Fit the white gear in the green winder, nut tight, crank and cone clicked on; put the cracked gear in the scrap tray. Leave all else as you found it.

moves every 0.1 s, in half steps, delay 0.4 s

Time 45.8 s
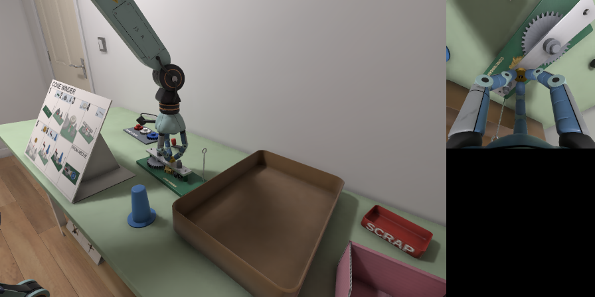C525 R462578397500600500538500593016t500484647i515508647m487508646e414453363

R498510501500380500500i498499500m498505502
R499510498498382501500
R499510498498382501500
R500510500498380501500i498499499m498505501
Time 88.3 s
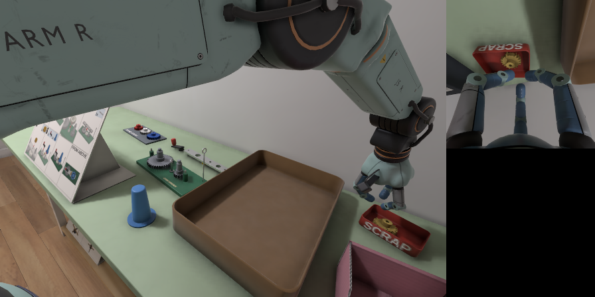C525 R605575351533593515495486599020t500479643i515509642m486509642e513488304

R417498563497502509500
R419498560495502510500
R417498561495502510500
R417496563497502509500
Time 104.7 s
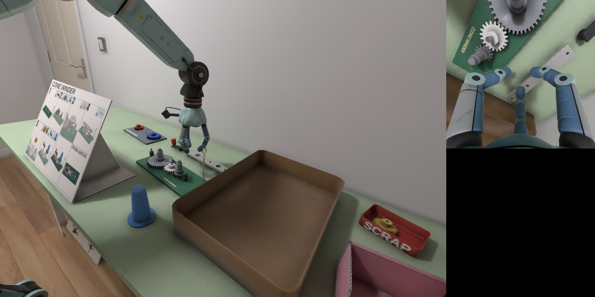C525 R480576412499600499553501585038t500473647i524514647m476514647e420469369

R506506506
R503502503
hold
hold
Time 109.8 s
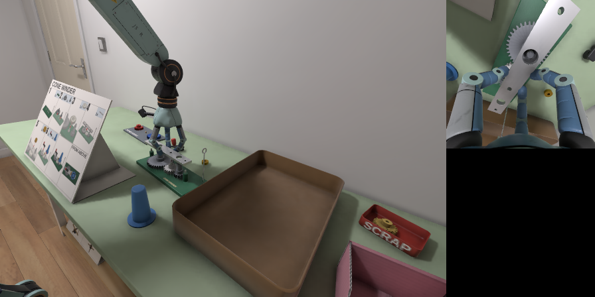C525 R458577403498600497566504575036t500469647i519514644m481515645e410454366

R500524500
R500514500i497494498m504493497
hold
hold
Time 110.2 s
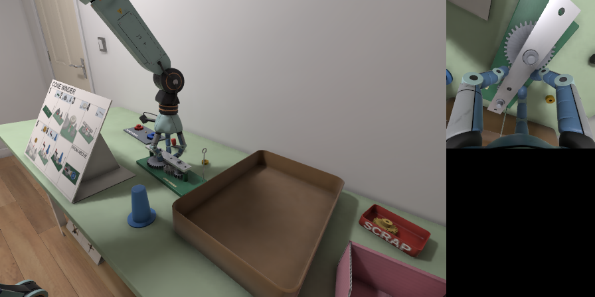C525 R458582403497600497566504575036t500469647i519515644m482515645e413458367

Rt500505498i498497499m501497499
Rt500499500i499500500m500500501
Rt500498500i502501500m498501500
Rt500496500i504502500m496502500
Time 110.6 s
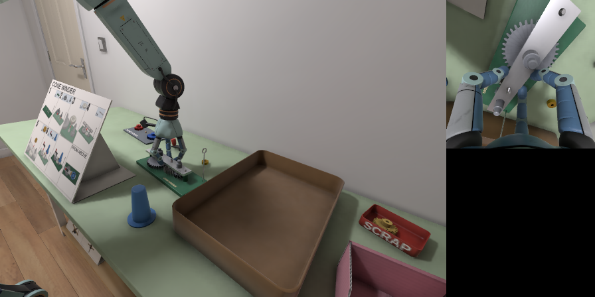C525 R458585403497600497566504575036t500469647i519515644m482514644e414460368

Rt500491500i511505501m488505501
Ri514505502m484505502
Rt500496500i511503502m488503502
Rm494501501
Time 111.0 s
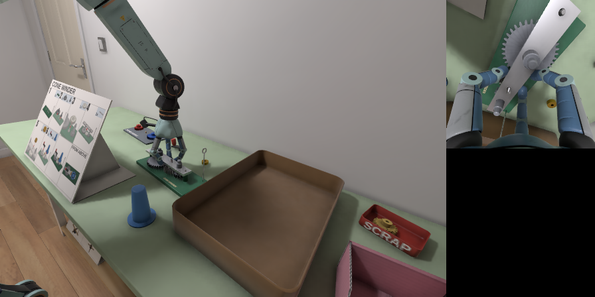C525 R458585403497600497566504575038t500468647i519516644m481515645e414460368

hold
hold
hold
hold
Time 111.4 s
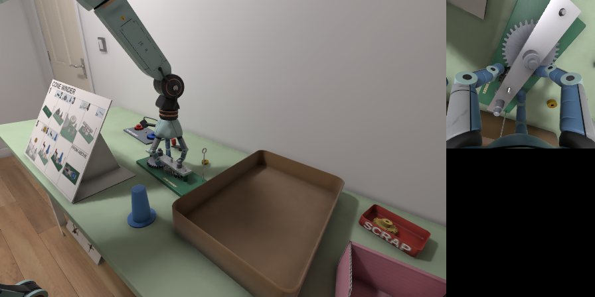C525 R458586403497600497566504575061t500460647i531520646m468520646e414460368

R501500502
R503498503
R503488503
R501468502
R506448504500498500500
R518434509500492500500
R537448517501482497500
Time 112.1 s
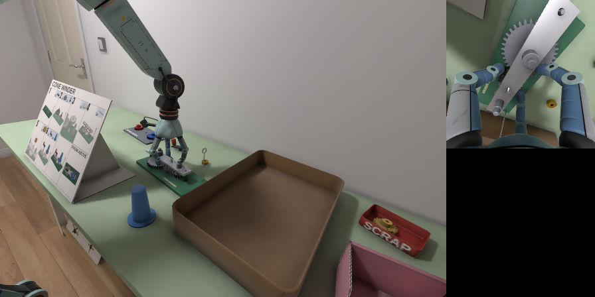C525 R459585403497600497566504575062t500460647i533520646m466520646e414460368

R558486529501474497500
R571518536502468499500
R575528537502466499500
R573532537501466497500
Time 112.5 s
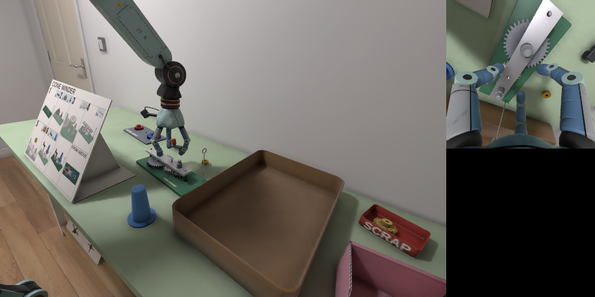C525 R460575405497600497564504577062t500460647i533520646m466520646e411455366

R573534537503466497500
R561534533504472499500
R543532522504480499500
R525524513503488497500
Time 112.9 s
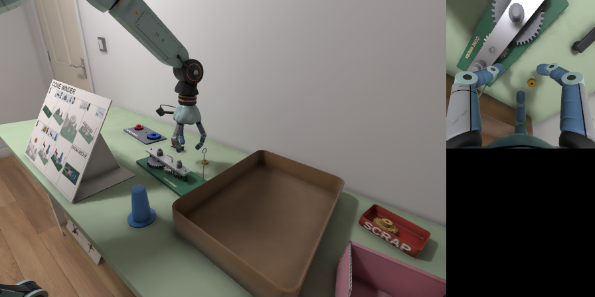C525 R475575412498600498545503589062t500460647i533520646m466520646e418466369

R513512506501494497500
R505504503
hold
hold
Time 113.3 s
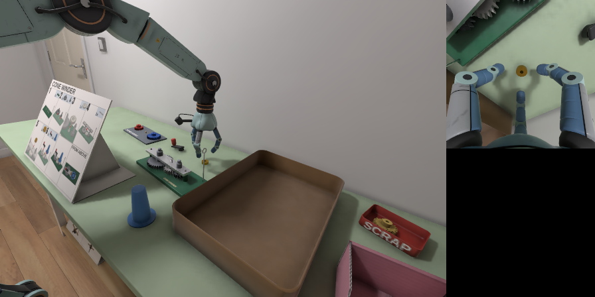C525 R488583419499600499525501597062t500460647i533520646m466520646e426483372

hold
R500520500t500505500i497497500m504498500
R500538500t500510497i489493497m511493497
R500546500t500505500i497497500m503498500
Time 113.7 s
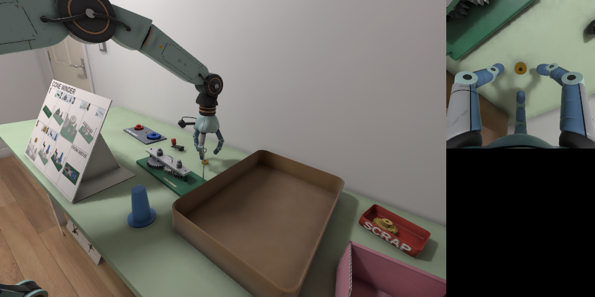C525 R490584420500600500522500598062t500460647i533520646m466520646e426486372

R501540502t500513496i485491495m515491495
R498524501t500498501i503502501m497502501
R500508500
hold
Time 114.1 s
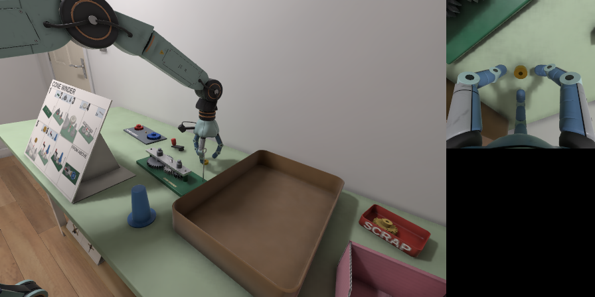C525 R490590420500600500522500598049t500467646i528516645m472516645e427489373

hold
Rt500505501i496497501m504497501
Rt500511501i491494501m509494501
Rt500512500i490494500m510494500
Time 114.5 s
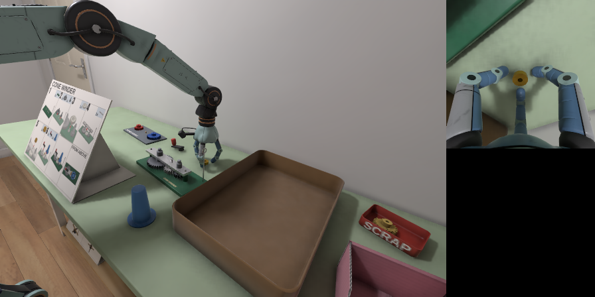C525 R490594420500600500522500597048t500467646i528516646m473516646e428492374

Rt500513500i489494500m511494500
Rt500503499i497498499m503498499
Rt500507497i492495496m508495496
Rt500511495i487492493m514492493
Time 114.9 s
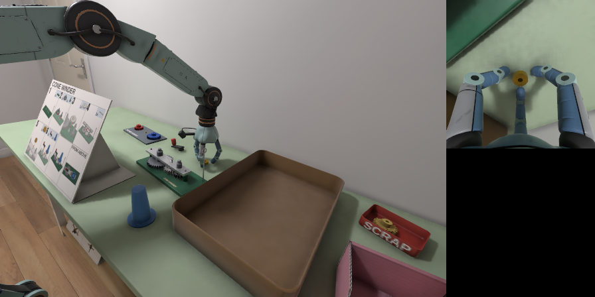C525 R490594420500600500522500597039t500473647i524514647m476514647e428493373

Rt500508497i491495496m509495496
Rt500508497i490495496m510495496
Rt500509497i489494496m510494496
Ri489494495m511494495
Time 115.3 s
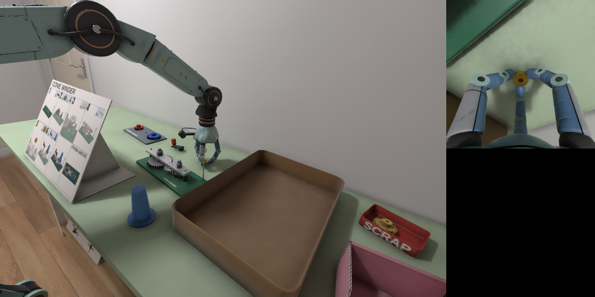C525 R490594420500600500522500597023t500481646i517510645m483510646e428493373

Ri488493495m511493495
Rt500509496i488493494
R498496501m512493494
R495478497500498500500t500510495i487493494
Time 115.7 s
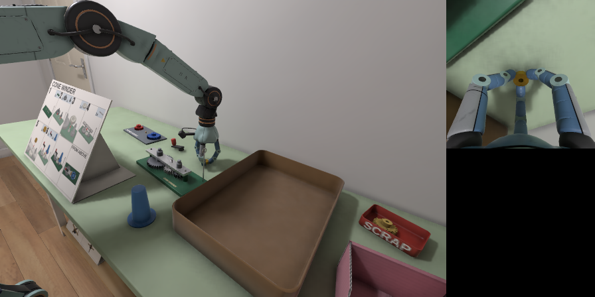C525 R490594420500600500522500597022t500482646i517510646m483510646e428493373

R489456491500494500500
R467446471500482500500i487492493m513492493
R445446453500470500500t500510495i486492493
R432450446500466500500t500511495i485491492m514492493
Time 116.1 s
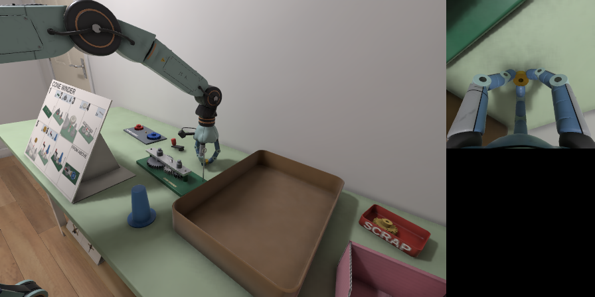C525 R490594420500600500522500597022t500482646i517510646m483509646e428492373

R429458443499464503500m515491492
R429464443499464503500
R431468445499464503500
R445480455498472501500
